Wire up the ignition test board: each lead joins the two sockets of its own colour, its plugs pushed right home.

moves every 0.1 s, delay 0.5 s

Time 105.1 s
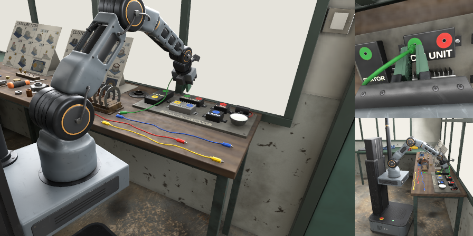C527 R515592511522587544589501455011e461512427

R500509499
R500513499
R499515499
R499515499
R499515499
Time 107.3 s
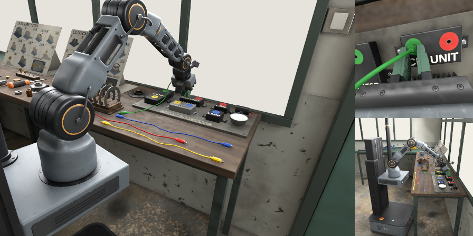C527 R515598511522587544589501455019e462514428

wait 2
R497495494500500500503
R493490487500500501510
R487487477497501505500
R482488470493503509518
R476490466490504512500
R472491465488504514514
R470493465487504515500
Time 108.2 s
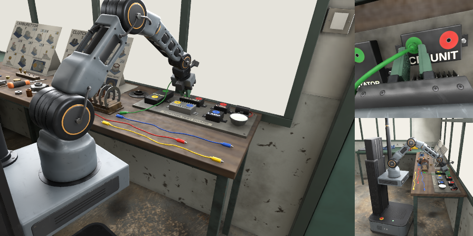C527 R514597511522587544589501455018e462513428

R468493466486504515508
R467494468486504514500
R466495470486504514504
R465496471486504514500
R466495473485504514500
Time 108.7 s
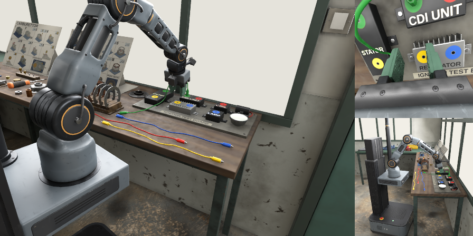C527 R503591496509594533586510450044e456505419

R466496476484504513500
R468496478484504512500
R469496480484504512500
R471495482484503513500
R474495486484503512500
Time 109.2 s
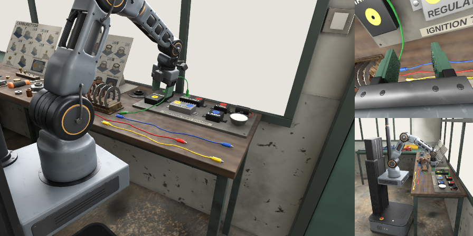C527 R485588480485598511578519441056e451500413

R477495488484503511500
R480495491484502511500
R483495494483501511500
R489494498483501511500
R493494500483501510500
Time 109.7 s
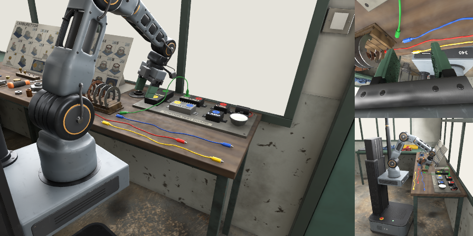C527 R468585470462592488569519430056e449499413

R499493503483501509500
R503493506484500509500
R505494508487500507500
R505496507491500505500
R503498503495500503500
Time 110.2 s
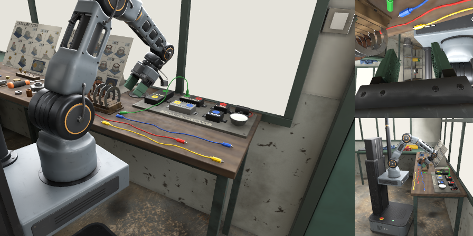C527 R458582466444575465563511423056e451503420

hold
hold
hold
R498503501500502500484
R495507502500505500500
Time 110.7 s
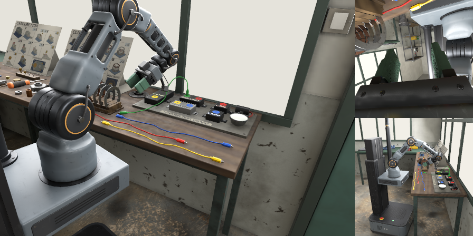C527 R460579469434555449562501422056e457512430

R491513503499509501500
R487517504499513501500
R485520504499515501500
R484521504500516502500
R484522505500516502500
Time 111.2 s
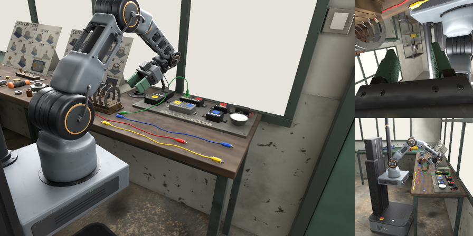C527 R460579469433554449561501421056e457513430

R485520505499514501500
R489515503499511501500
R493509502500507501500
R497504501500504500500
hold
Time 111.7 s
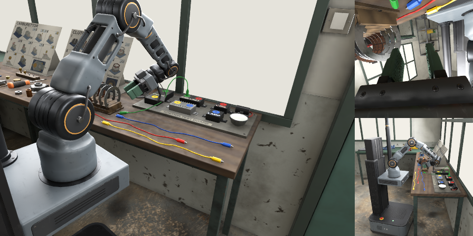C527 R453588472422551464542501409040e458513430

hold
hold
R500507500500500500478
R500514501
R500521501
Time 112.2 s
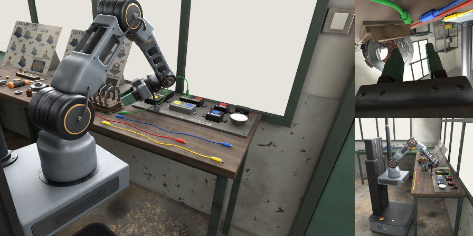C527 R448595473416549478525500403040e459514431

R500523501
R500520500
R500513500
R500506500
hold
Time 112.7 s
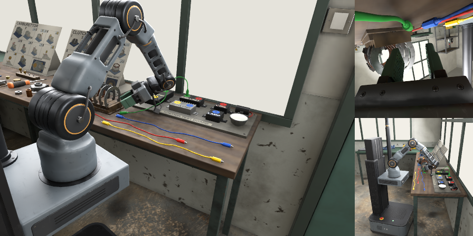C527 R448599474416550478525500403040e460515432

R500500500
R500500500501500500482
hold
hold
hold
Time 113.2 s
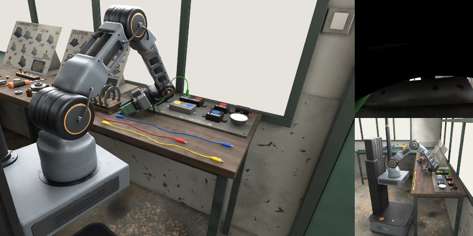C527 R448606474416550478525500403018e462520435

hold
hold
hold
hold
hold
hold
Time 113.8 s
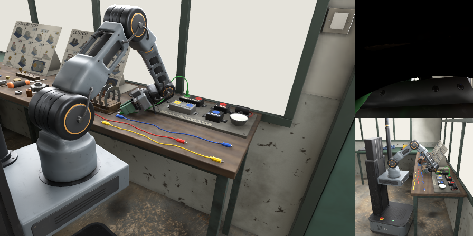C527 R448606474416550479525501403012e462520435

R502492502
R504483505
R508478510502498497500
R511478514505497494500
R512480516509495490500
R512483516511493488500
R513485518512492487500
R515486520512492486500
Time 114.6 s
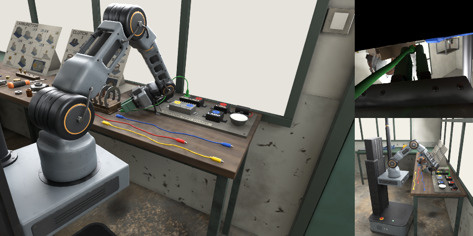C527 R449603475416550479525501403011e461518434

R516487521512493486500
R516489522513493486500
R518490523513493486500
R518491524512492486500
R518492524512492487500
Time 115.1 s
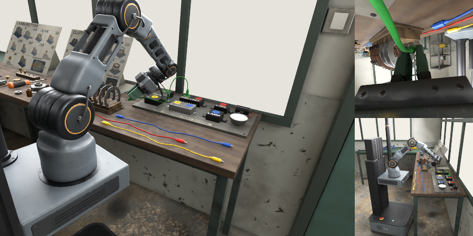C527 R455593483429567480536510407011e457513431

R518493524512493487500
R519494524512493486500
R519495524512492486500
R518497524513492486500
R517498523513493486500
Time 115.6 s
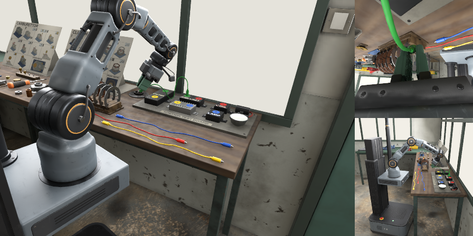C527 R465587494452587488552517416011e455512430

R516499523513493486500
R516500522512493486500
R515502520512492487500
R514503518512492487500
R512504516512493486500
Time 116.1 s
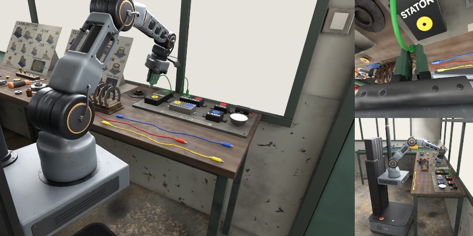C527 R475585506476597502567518428011e453512432

R511505515513493486500
R508508513513493487500
R507509511512493487500
R504508507509494489500
R503506504507496492500
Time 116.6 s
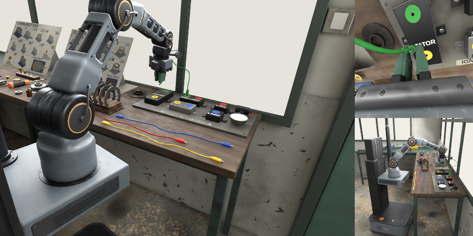C527 R484585517500598521580513442011e452512432

R501503502504498496500
hold
hold
hold
R500505500
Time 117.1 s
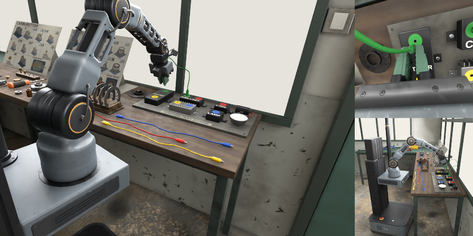C527 R488589523519589541589503454011e450511431

R501509501
R501512501
R500511501
R500509500
R500507500
R500506500
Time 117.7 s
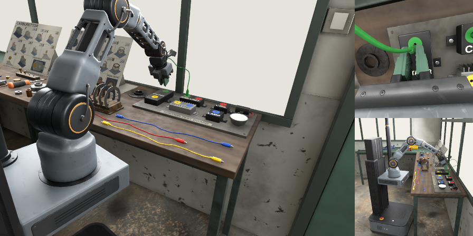C527 R489590524521587545590501456011e450510431

R500506500
R500508499
R500511499
R499513499
R499514499
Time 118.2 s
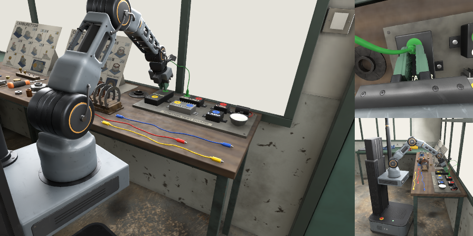C527 R489596524521587545590501456011e451512433

R499514499
R499516499
hold
R499515499
R499507499
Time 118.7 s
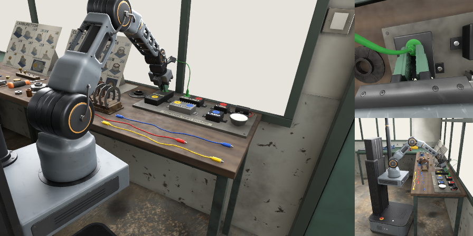C527 R489598524522586546590501456011e451513434

R499500499
R499498499
hold
R499498499
hold
